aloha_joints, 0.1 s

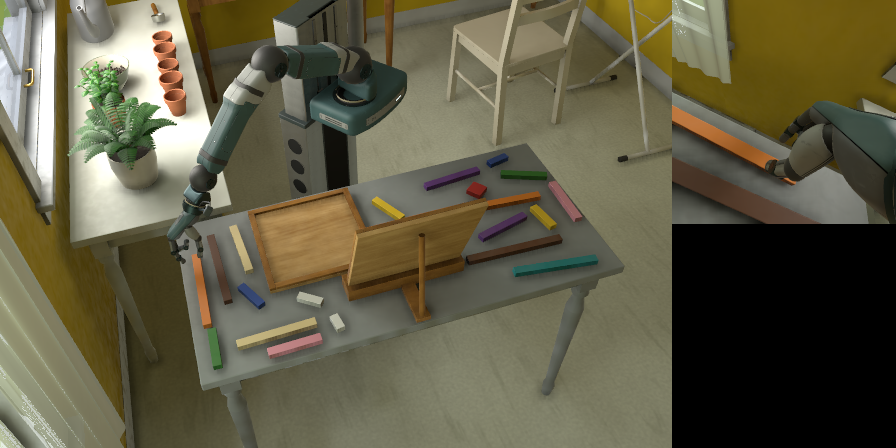R joints 98 58 78 10 38, -9 -695 822, 36 -11 -93, -61 -78 -14, 20, tips 15 22 124, 16 71 125, 6 44 74. Torso joints 620. Base. Camera 1140 -1371 2216, -46 52 -72, 79 61 -5
[1.716, 1.004, 1.364, 0.175, 0.658, 0.21, 0.015, 0.022, 0.124, 0.016, 0.071, 0.125, 0.006, 0.044, 0.074, 0.620, 0.000, 0.000, 0.000]

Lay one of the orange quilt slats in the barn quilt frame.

[1.667, 1.041, 1.297, 0.183, 0.704, 0.21, 0.015, 0.022, 0.124, 0.016, 0.072, 0.125, 0.006, 0.044, 0.074, 0.620, 0.000, 0.000, 0.000]
